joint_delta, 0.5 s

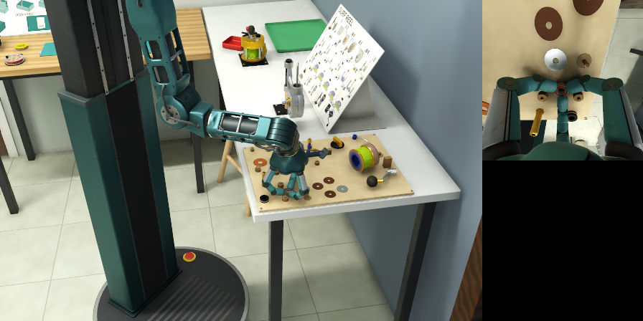R joints -12 2 91 40 -93 91, 369 132 6, 0 0 -100, 22 -97 0, 19, tips 0 -19 136, 13 8 136, -16 9 136. Torso joints 745. Base. Camera 910 -818 883, -48 66 -57, 82 57 -3

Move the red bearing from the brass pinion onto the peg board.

R494492550497475525506t500497500i503501500m497501501 B500500500
